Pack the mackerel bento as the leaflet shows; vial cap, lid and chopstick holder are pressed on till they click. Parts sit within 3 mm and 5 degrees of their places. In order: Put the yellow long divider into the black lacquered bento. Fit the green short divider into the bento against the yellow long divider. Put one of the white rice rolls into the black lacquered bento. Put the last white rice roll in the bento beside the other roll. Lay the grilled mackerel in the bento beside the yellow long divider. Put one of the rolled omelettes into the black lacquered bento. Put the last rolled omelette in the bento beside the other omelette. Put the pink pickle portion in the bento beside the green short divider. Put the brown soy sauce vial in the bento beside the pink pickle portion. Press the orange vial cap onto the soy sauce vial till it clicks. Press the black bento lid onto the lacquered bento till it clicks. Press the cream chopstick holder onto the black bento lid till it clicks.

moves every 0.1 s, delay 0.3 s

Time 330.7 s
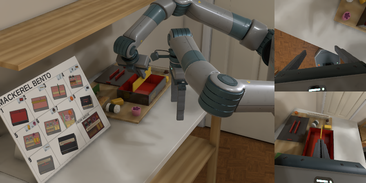C527 R503700690526573563592500461003e541621706 L533694602500600500493500600128e555638522

R501507500
R501507500
R501507500
R501507501
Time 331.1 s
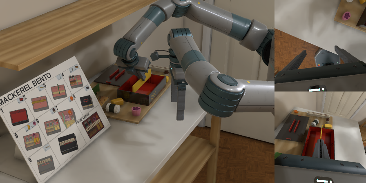C527 R503703690526573563592500461003e541622706 L533694602500600500493500600128e555638522

R501507501
R501507501
R501507501
R501507501
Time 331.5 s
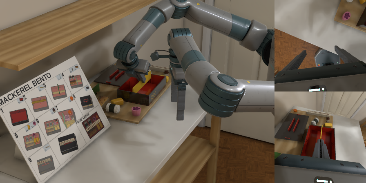C527 R503705690527573563592500461003e540624705 L533694602500600500493500600128e555638522

R501506500
R501506500
R501507500
R501507500
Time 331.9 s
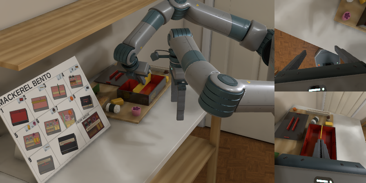C527 R503708690527573563592500461003e540625705 L533694602500600500493500600128e555638522

R501506500
R501505500
hold
hold
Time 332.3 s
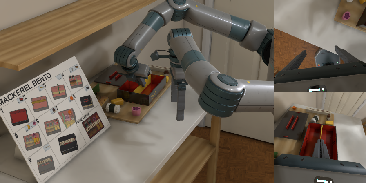C527 R503710690526573563592500461003e539627705 L533694602500600500493500600128e555638522

hold
hold
R501500501500500500513
hold
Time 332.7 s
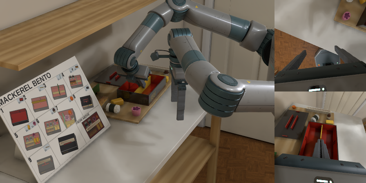C527 R503711690526573563592500461003e539627705 L533694602500600500493500600128e555638522

hold
hold
R501498500
R501493500
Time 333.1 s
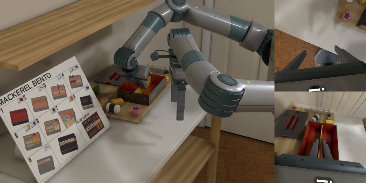C527 R503712690526573563592500461016e539627705 L533694602500600500493500600128e555638522

R500486500500499500500
R499478500500495500500
R496473501500490500500
R491477503500481500500
R486483504500473500506
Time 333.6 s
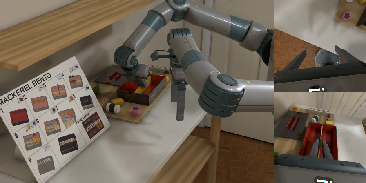C527 R503709690526573563592500462016e539626705 L533694602500600500493500600128e555638522

R482492504500466500500
R479495503500461500500
R478498503500459500500
R478498501500458500500
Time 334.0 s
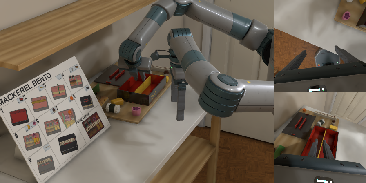C527 R500703691512573567598500482022e542621707 L533694602500600500493500600128e555638522

R478499501500458500500
R479499499500457500500e511501539
R479499498500458500500e512505545
R480499498500459500500e513509549
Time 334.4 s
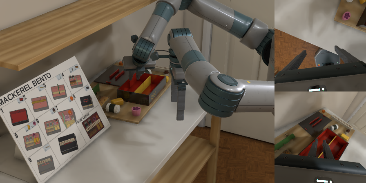C527 R492702692482573566596500527022e545617712 L533694602500600500493500600128e555638522

R480498497500459500500e514517555
R481498496499458501500
R482499496499458501500
R483499496499458501500
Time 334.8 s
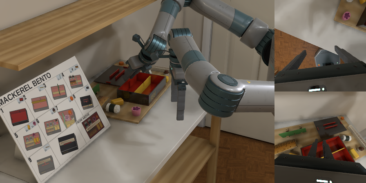C527 R485702692455573551574499567022e549617725 L533694603500600500493500600128e555638522

R484499495500457501500
R484498494500457500500
R485498494500458500500e527528550
R486498495500459501500e526527544
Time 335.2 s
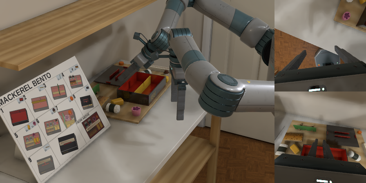C527 R479702690437574524536500593022e555622744 L533694603500600500493500600128e555638522

R488499495499460501500e524522536
R489499496499462501500
R491497496499469501500
R493496497499477501500
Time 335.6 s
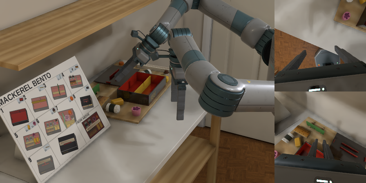C527 R474702688433574494490499599022e564629760 L533694603500600500493500600128e555638522

R496496498499486501500
hold
hold
R501499499
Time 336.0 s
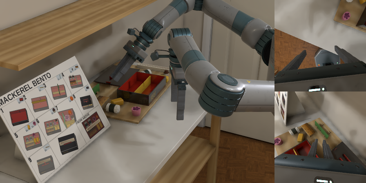C527 R471702688438573471458500591022e570633767 L533694603500600500493500600128e555638522

hold
hold
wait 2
R501499498
hold
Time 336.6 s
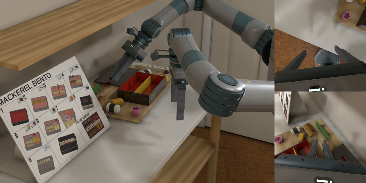C527 R471702687439573469454500589022e570634768 L533694603500600500493500600128e555638522

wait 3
R498499499500496500500
R494499500500491500500
R487499500501485500500
R482499501501480500500e490520498
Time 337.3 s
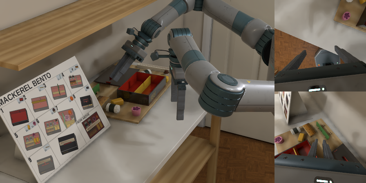C527 R471702687439573469454500589022e570634768 L533694603500600500493500600128e555638522

R478498500500476500500e485534497
R477498501500473500500e480544494
R476498501500471500500e475547487
R476499501499469501500e469546478
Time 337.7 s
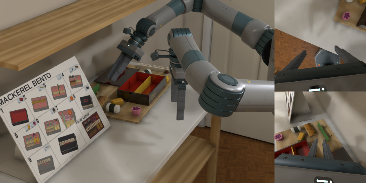C527 R467702687444574461443500582022e569636767 L533694603500600500493500600128e555638522

R476500501499469501500
R481502500499474501500
R488503499499482501500
R495503499499490501500
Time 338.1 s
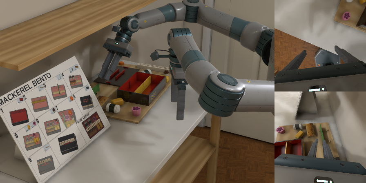C527 R459702688459574447421500561022e562649764 L533694603500600500493500600128e555638522

R498502500
R500502500
hold
hold
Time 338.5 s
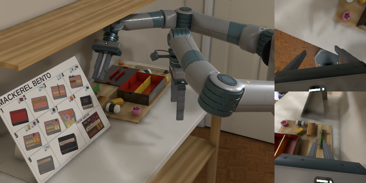C527 R454703688473573438409501540022e554656756 L533694603500600500493500600128e555638522

hold
hold
hold
hold
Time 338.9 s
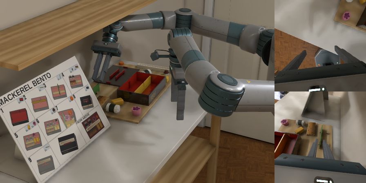C527 R454704688474573437408501539022e554657756 L533694603500600500493500600128e555638522

R501498500
R501497500
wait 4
R500501497
R498505494
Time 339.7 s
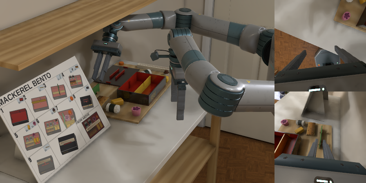C527 R454704689473573437408500539022e554657756 L533694603500600500493500600128e555638522

R496511488501499500500
R493516484
R493518482
R494518483500500501500
R496514487
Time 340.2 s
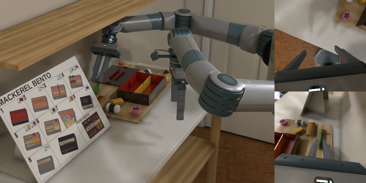C527 R453706687474573437408500539022e553658755 L533694603500600500493500600128e555638522

R498508491
hold
hold
R501500499
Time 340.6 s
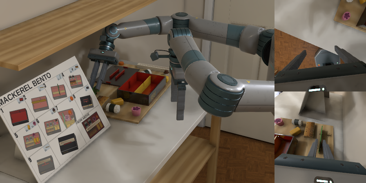C527 R450712682474573437408500539022e550661751 L533694603500600500493500600128e555638522

hold
hold
hold
R501498499500500500478
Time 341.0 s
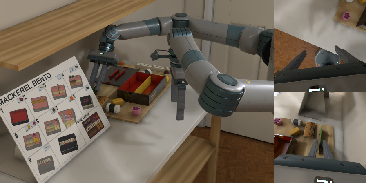C527 R450713681473573437408500539022e549661750 L533694603500600500493500600128e555638522

hold
hold
hold
R501496499
R501490499
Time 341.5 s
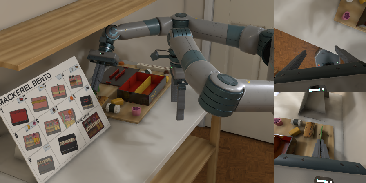C527 R450713681473573437408500539003e549661750 L533694603500600500493500600128e555638522

R502479499
R503466500500501500500
R507460500501505500500
R515462501501512500500
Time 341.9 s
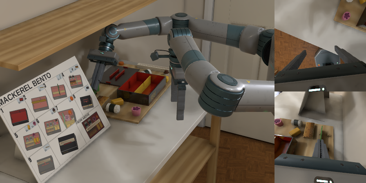C527 R450711681474573437408500539003e549661750 L533694603500600500493500600128e555638522

R524472502501520500500
R532483504500525500500e535467537
R537492504499528500500e536465534
R539496504499529500500
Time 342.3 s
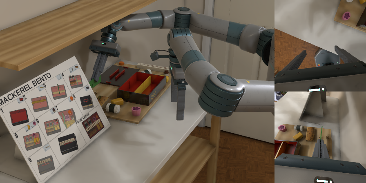C527 R452700681469574440411499546003e551655753 L533694603500600500493500600128e555638522

R539498503499529500500
R539499503499529499500
R539499504499529499500e516488511
R540498505499531499500e511494508
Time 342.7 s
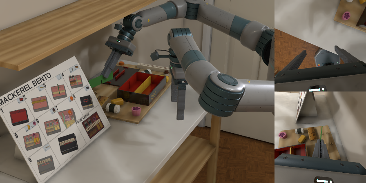C527 R463698683451574453429499571003e563644764 L533694603500600500493500600128e555638522

R542497506499533500500
R546497507499536500500
R550497508500539501500
R555497509500542501500e483482477
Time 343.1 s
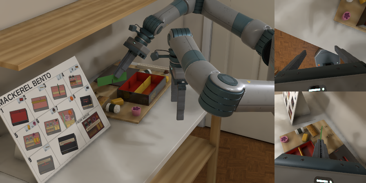C527 R476698685440574471456500590003e570638769 L533694603500600500493500600128e555638522

R557496510500544501500e476477467
R555497509500541500500e473477462
R549498509501536500500e473480461
R536501507501527500500
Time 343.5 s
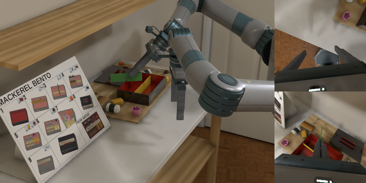C527 R489698687433574494491500600003e570635768 L533694603500600500493500600128e555638522

R523503504501517500500
R512505502501509499500
R506504501
hold
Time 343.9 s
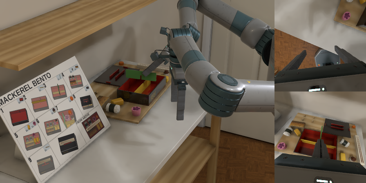C527 R506697690435573522533501594003e562628757 L533694603500600500493500600128e555638522

hold
R502500499500501500500
R501499499
R501499499
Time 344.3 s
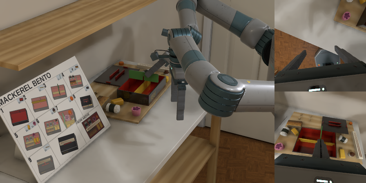C527 R508699690437573526538500592003e560628754 L533694603500600500493500600128e555638522

hold
hold
hold
hold
R501500500
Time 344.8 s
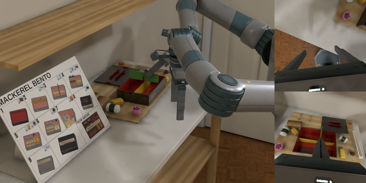C527 R508699690437573526539500592003e560628754 L533694603500600500493500600128e555638522

R501502500
R501504500
R501505500
R501506499
R501506499
R501506499
R501506500
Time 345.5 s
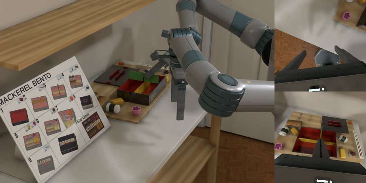C527 R508700690437573526539500592003e559629754 L533694603500600500493500600128e555638522

R501506500
R501507500
R501507499
R501507499
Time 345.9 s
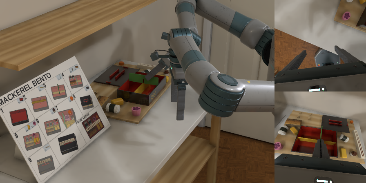C527 R508702690437573527539500592003e558630754 L533694603500600500493500600128e555638522

R501506499
R501506500
R501506500e498502498
R501507500
